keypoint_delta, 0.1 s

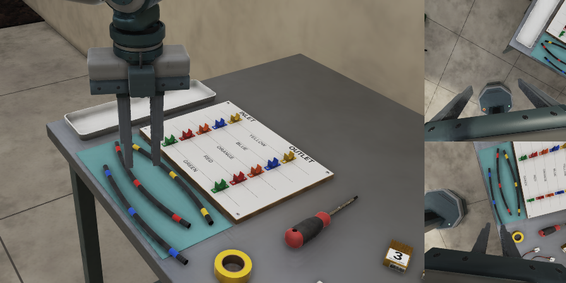R -83 427 595, 0 100 0, 98 0 21, 28. L -486 333 839, 0 100 0, 96 0 -29, 128. Camera 600, 3 55 83, 100 -5 0

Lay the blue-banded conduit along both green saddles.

R482548537504501490498501509 L500500500500500500500500500
